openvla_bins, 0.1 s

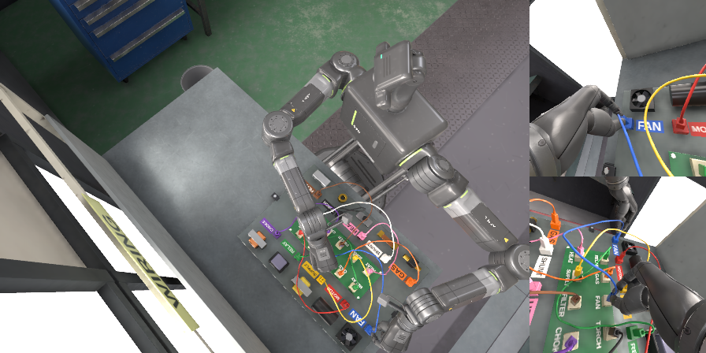R 212 275 1053, 18 29 94, 27 90 -33, 0, tips 16 38 124, 17 55 125, 7 44 65, -9 41 58, -21 41 53. L 345 486 984, -16 29 94, 31 -89 32, 0, tips 15 -40 124, 17 -56 125, 7 -44 65, -10 -42 58, -21 -40 53. Base. Camera 1169, -1 -33 -94

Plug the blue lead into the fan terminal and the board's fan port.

128 129 130 128 128 128 0 128 128 128 128 128 128 128 128 128 128 129 127 128 129 127 128 129 130 129 128 128 0 128 128 128 128 129 128 128 128 128 128 127 127 128 128 128 128 128 128
